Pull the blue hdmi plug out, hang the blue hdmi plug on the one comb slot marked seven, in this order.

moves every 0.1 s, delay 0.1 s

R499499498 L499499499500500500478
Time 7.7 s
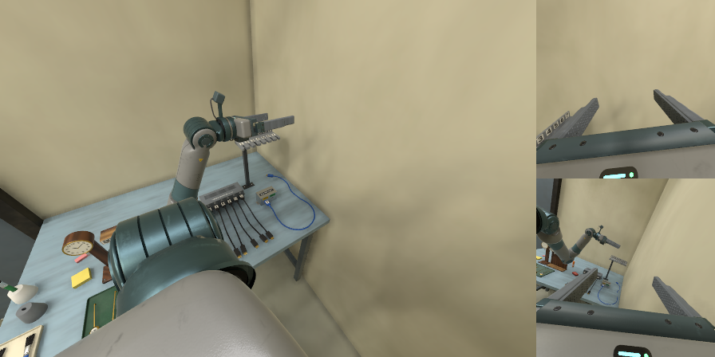C540 R608553279444507583579475555128e628617176 L508561399580507560559477423128e420631339

L499504499502500501500
L499511499505500501460
L499523499510500502478
L498534500515500503475
L498544501519499503500
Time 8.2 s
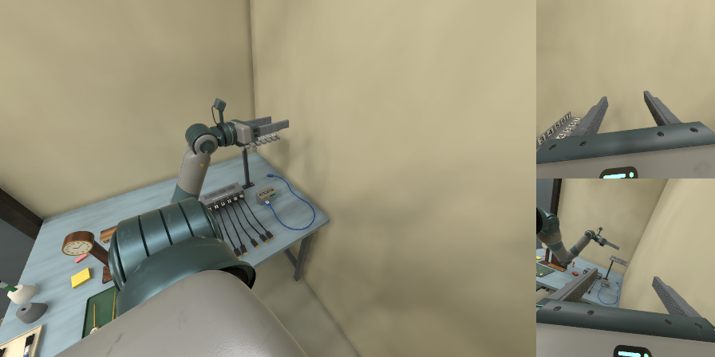C540 R608553279444507583579475555128e628617176 L508567399580504560560485421061e421638331

L498551502522498503481
L500554503524497501500e503535424
L500556504524497499500e498525427
L499550504521496497500e495516439
L498540504517495496500
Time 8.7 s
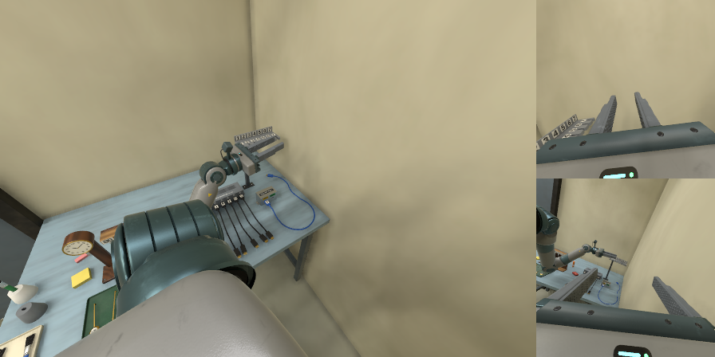C540 R608553279444507583579475555128e628617177 L508587401579487560562509422042e422650307

L498530504513496495500e489501472
L499525504511496495500e484495484
L497526506509496494500e497501485
L496529510508494491500e538521476
L495532513508494488500e577535470
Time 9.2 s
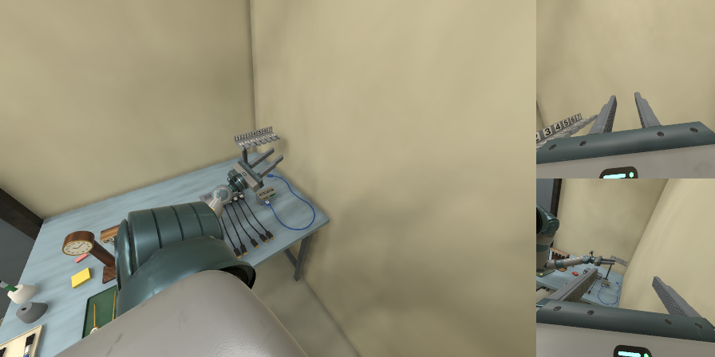C540 R608553279444507583579475555128e628617177 L508600403574471561567518428042e419651294

L496532516507493484500e602537471
R501500499 L496530519505492481500e608529478
L495528524500491479500
L494527529496491478500
L494526532492491479500
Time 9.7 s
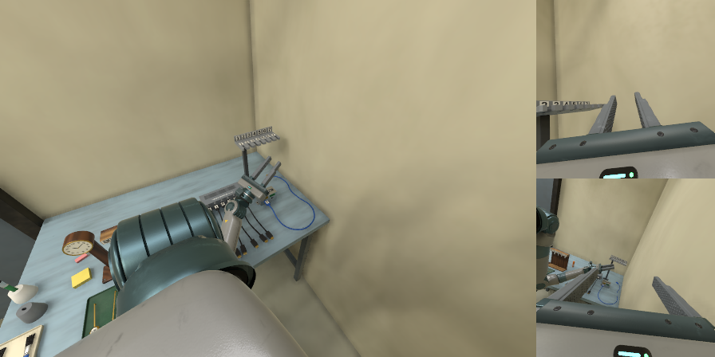C540 R608553279444507583579475555128e628617177 L505613411557451566577505436042e454663284

L494525535489491480500
L495524536487490481500
L496524537485491483500
L497525536483490484500
L498525535481491486500
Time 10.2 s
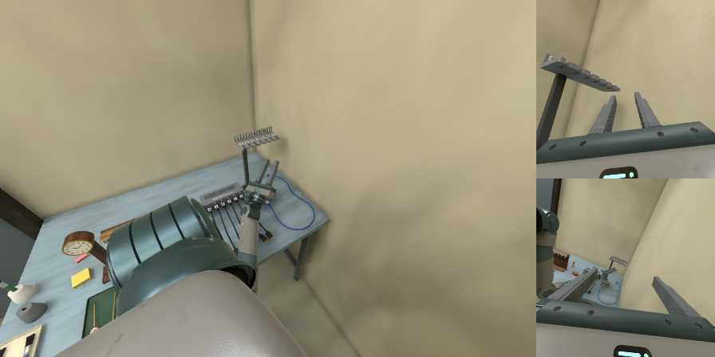C540 R608553279444507583579475555128e628617176 L503623426534450579582474448042e479663287

L499525533480490488500
L500526530479490490500
L500526527479490491500
L501526524478490493500
L500526520478490494500
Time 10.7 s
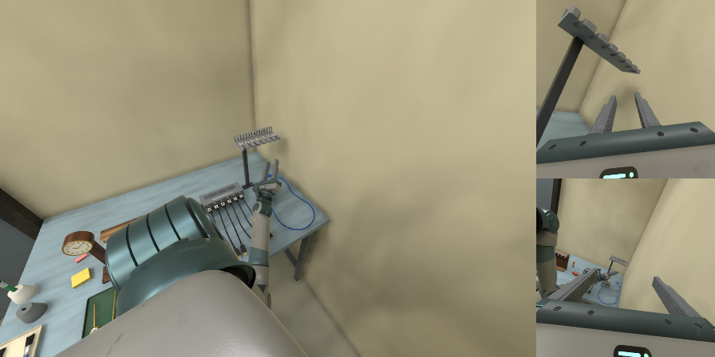C540 R608553279444507583579475555128e628617176 L504634439516470594581449470042e487662290

L499527515477490496500
L499527510477490497500e476500519
L499527505477490499500e483499519
L499526500477491501500e494498517
L499525496477491502500e501497516
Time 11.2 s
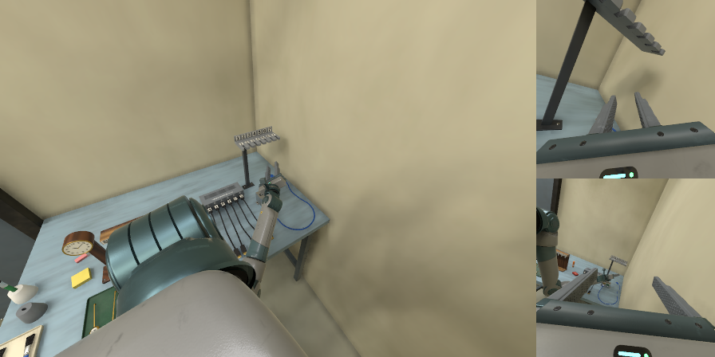C540 R608553278444507583579475555128e628617176 L504645444500500600580440500042e479662297

L498523491476491503500e507496514
L496521487476492503500e513496513
L495520483476492504500e517495511
L495519480476493504500e520495510
L494518476476493505500e522494509
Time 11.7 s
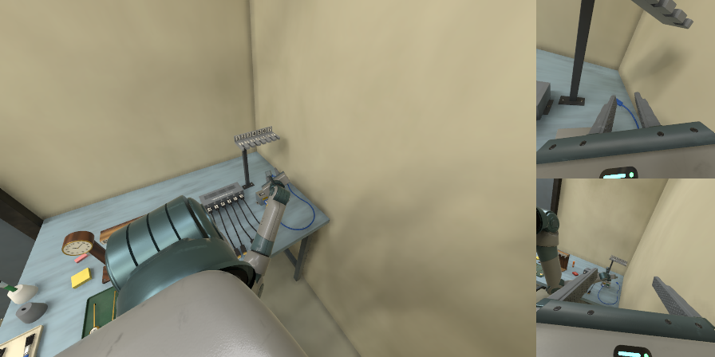C540 R608553279444507583579475555128e628617176 L503654440488532594581448528042e481661302

L493516472476494505500e522494508
L493514469476495505500e522494508
L493513466476496505500e522494508
L494512464476497506500
L495512461476498505500
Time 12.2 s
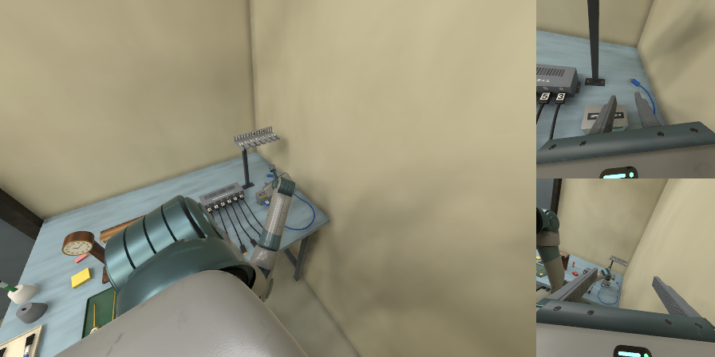C540 R608553278444507583579475555128e628617176 L500661428479560577581467548042e488659305

L496510459475499505500
L496510457475501504500
L498508457476502503500
L499507458477503502500
L500505464480502501500
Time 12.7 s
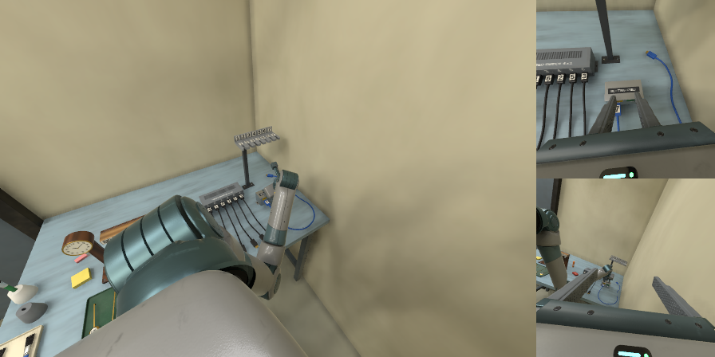C540 R608553278444507583579475555128e628617176 L500665410475582551583491555042e495657308

L500504471484502501500e512495506
L500503481489501500500
L500501489
hold
L499499499499500500500
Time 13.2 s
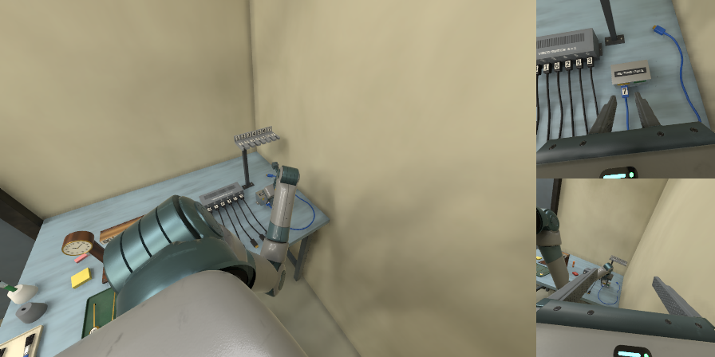C540 R608553278444507583579475555128e628617176 L500666402476589539584500554042e498655309

hold
hold
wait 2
L498499499
L497499499
hold
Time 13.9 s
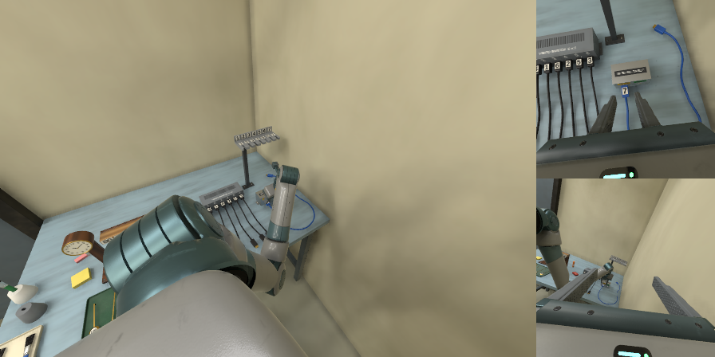C540 R608553278444507583579475555128e628617176 L500666402476589538584500554042e498655309

hold
L499500500
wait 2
L497504503500500500494
L495510507
L493518510
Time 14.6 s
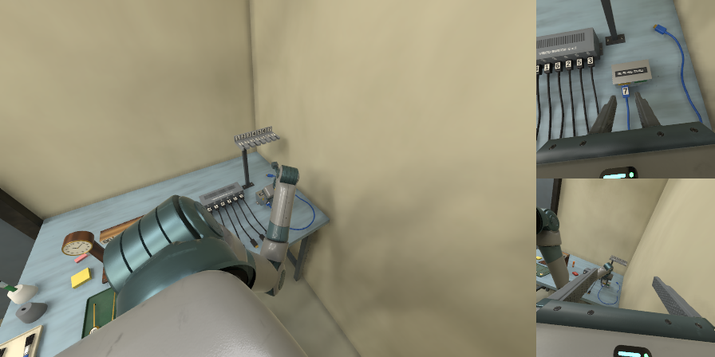C540 R608553278444507583579475555128e628617176 L499667402475589538584500554036e497655309

L492522512
L493524511
L493521510
L494517508
L495512505
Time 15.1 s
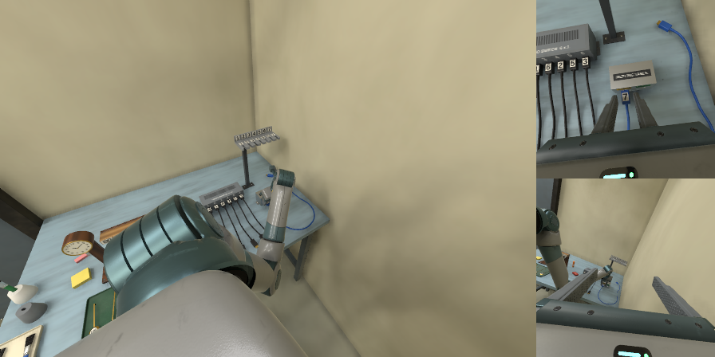C540 R608553278444507583579475555128e628617176 L497676407475589538584500554036e494656309

L497507503
hold
hold
L499499500500501500464
hold
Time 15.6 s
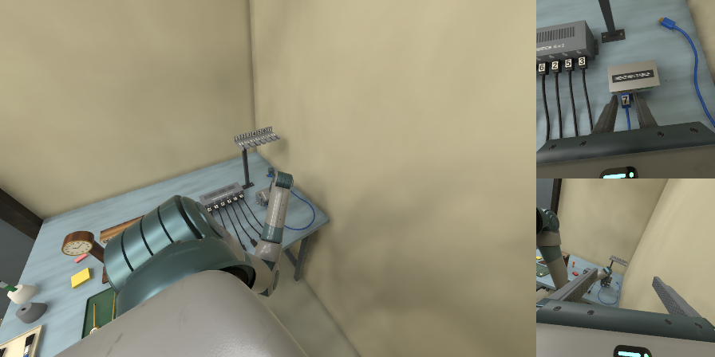C540 R608553278444507583579475555128e628617176 L496679408475589538584500554032e493657309

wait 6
L500498500
hold
hold
L501498498
L503498495501500500500
L505498491e507500492
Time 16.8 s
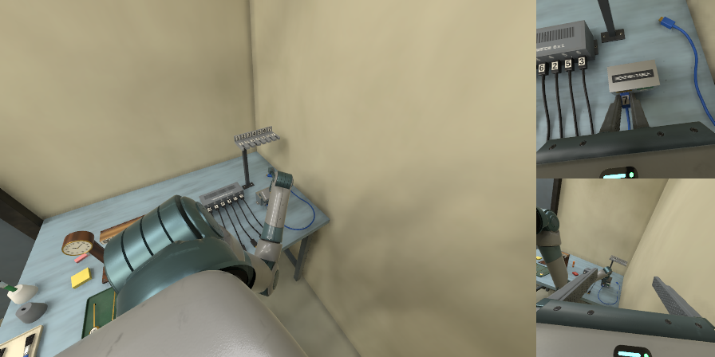C540 R608553278444507583579475555128e628617176 L496679408476589538585501553019e493657309

L507498487
L509498484
R500499497 L510498483
L506498489
hold
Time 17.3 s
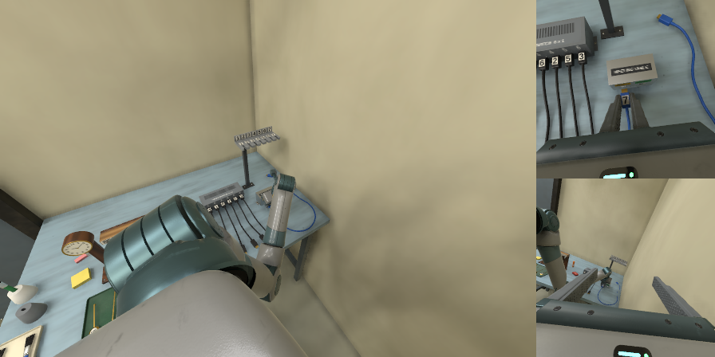C540 R608553278444507583579475555128e628617176 L499678404476589539585500553019e495657305

R498499501
L499500499
hold
L499499499
hold
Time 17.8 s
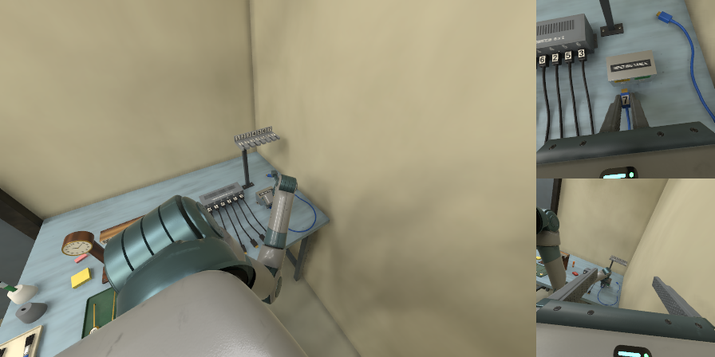C540 R608553278444507583579475555128e628617176 L499678403476589539585500553019e495657304

L499499500
L499495501502500501500
L499490502505501502500
L500480505509503503500
L501471509514504505500
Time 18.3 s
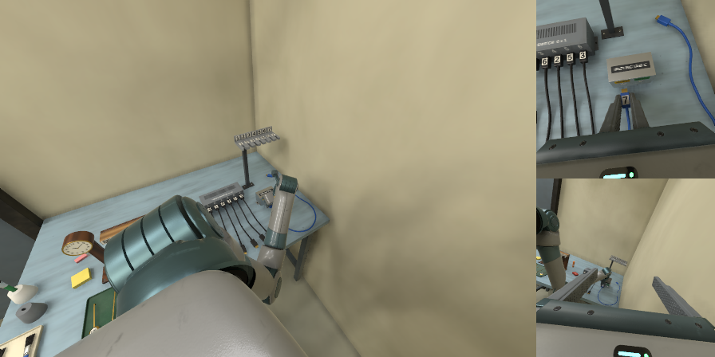C540 R608553278444507583579475555128e628617176 L499677403474587541585500553019e495658304

L503462515518505506500e493503496
R498499500 L506456521520506507500e493502499
L508452527521506508500e493500505
L510450532522506508500e492499511
L511448536523506509500e491498516
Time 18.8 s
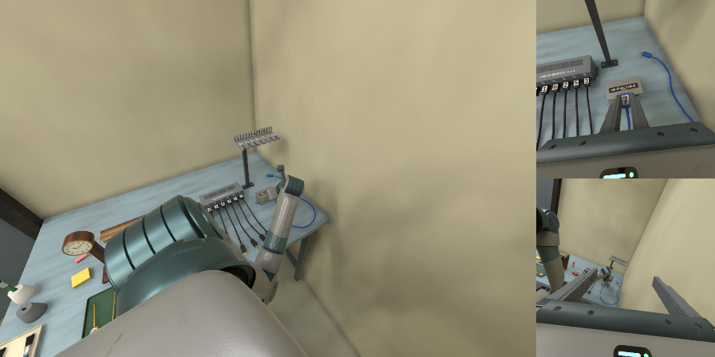C540 R608553279444507583579475555128e628617177 L501661411471572563589496546019e492659303

L512447539523507508500e490497519
L514446540523507508500
L514446541523507508500
L515446541523507508500
L514445540523507508500
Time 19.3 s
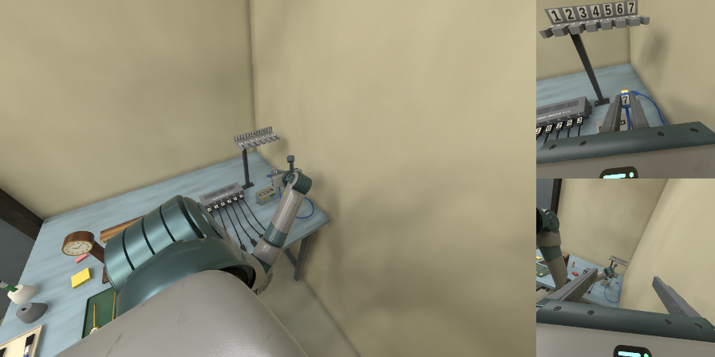C540 R607553279444507583579475555128e628617176 L508637429470541586593494535019e487657313

L513445539523507508500
L512445536523507509500
L510447532522507509500
L509448528522507508500
L506452522521506508500
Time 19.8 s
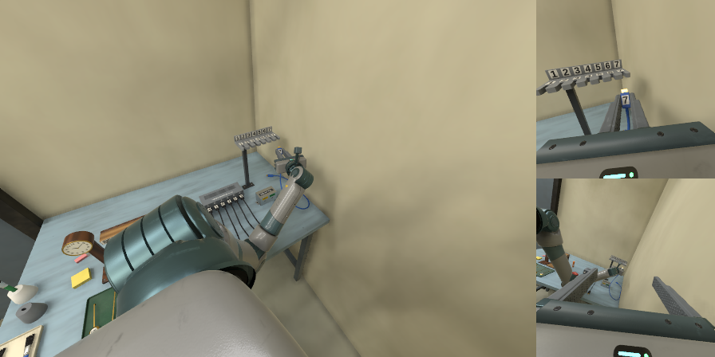C540 R607553279444507583579475555128e628617176 L512617443475512596596497526019e482654322

L504457517519506507500
L501466510515505506500
L500475505511504504500
L500486502507502502500
hold
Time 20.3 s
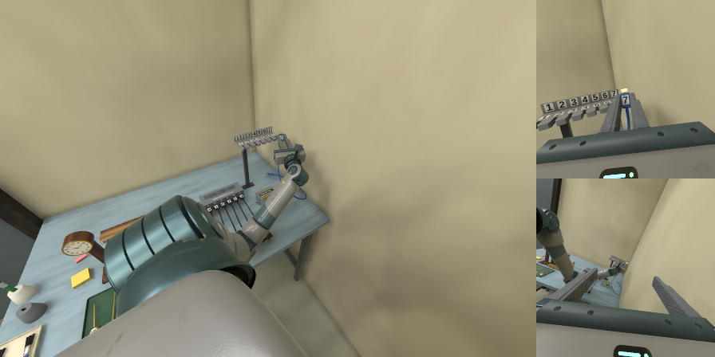C540 R607553278444507583579475555128e628617176 L514602448482488598598500518019e473651330

hold
L499498499
hold
hold
hold
hold
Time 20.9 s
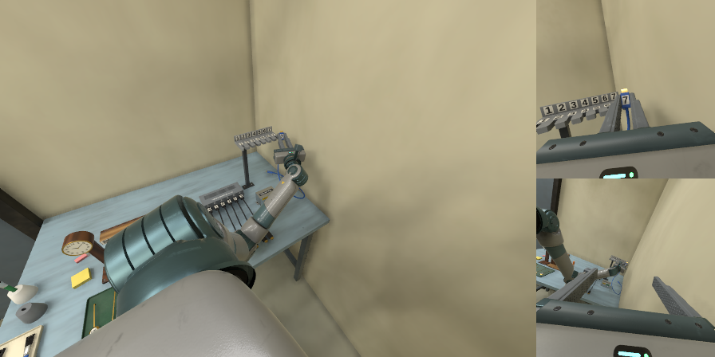C540 R607553279444507583579475555128e628617176 L514602449482486597598500518019e473651330

L498499499
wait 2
L495498505
L491498511501501500500
L488498516
L488498517e495496508
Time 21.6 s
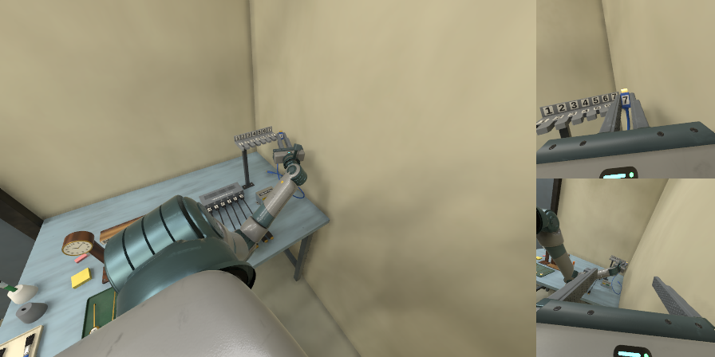C540 R607553279444507583579475555128e628617176 L512602450482486597598500518019e472651331

L488499517
L489499516
L490499514
L492500511
L493501508
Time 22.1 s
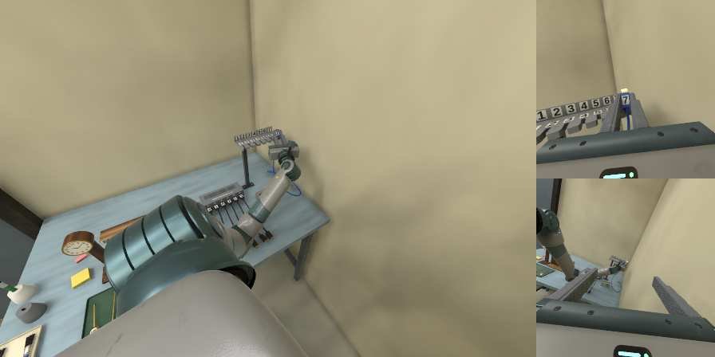C540 R607553279444507583579475555128e628617176 L508602457483486597598500518019e469649334

L495502505
hold
hold
hold
hold
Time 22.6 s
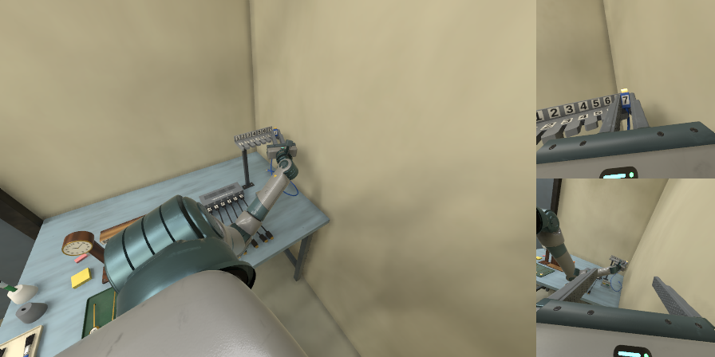C540 R607553279444507583579475555128e628617176 L506602459483485597598500517019e468648335

hold
hold
hold
L499500500500500500525
hold
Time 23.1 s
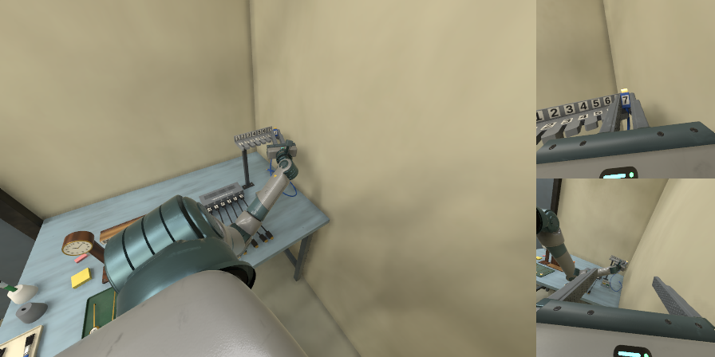C540 R607553279444507583579475555128e628617176 L506602459483485597598500517019e468648335

hold
hold
L499499499
L499499495499500500500
L500498490498500500500
